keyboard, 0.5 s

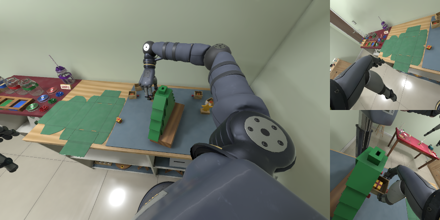R -61 410 455, 17 98 -6, -34 0 -94, 45, tips 15 15 125, 24 75 125, 6 75 126, -10 43 56, -22 42 51. L -407 290 108, 0 100 0, 67 0 -74, 96, tips 15 12 123, 21 -106 124, 4 -106 125, -13 -107 122, -28 -104 102. Base. Head -42 50. Camera 622, 0 77 64, 100 0 0

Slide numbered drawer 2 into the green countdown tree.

R> d11 f1 s4 x15
